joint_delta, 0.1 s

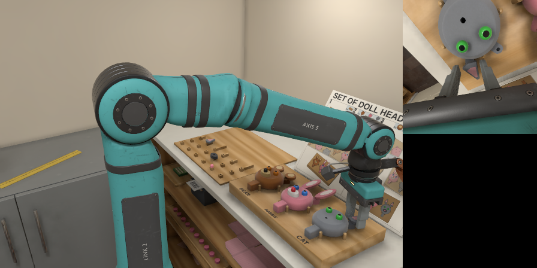R joints 0 -5 116 0 68 7, 586 -4 71, 0 0 -100, 13 99 0, 38. Base. Camera -10 -617 666, 28 87 -41, 95 -32 -3

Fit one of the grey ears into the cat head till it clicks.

R500500500500500500505 B500500500
